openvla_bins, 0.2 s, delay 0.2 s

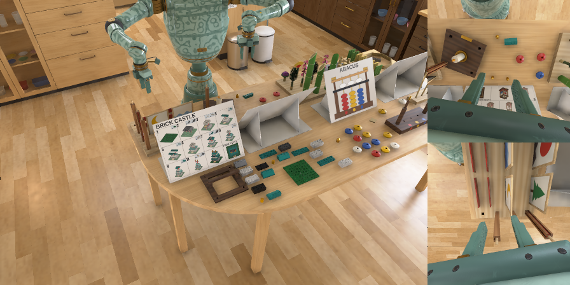R -348 -278 1625, 3 73 69, 63 52 -58, 45. L 186 -486 1779, 2 72 69, 97 -17 15, 50. Base. Camera 1209, -2 -72 -69

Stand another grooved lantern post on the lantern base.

114 131 126 128 135 136 105 128 128 128 128 128 128 115 128 128 128
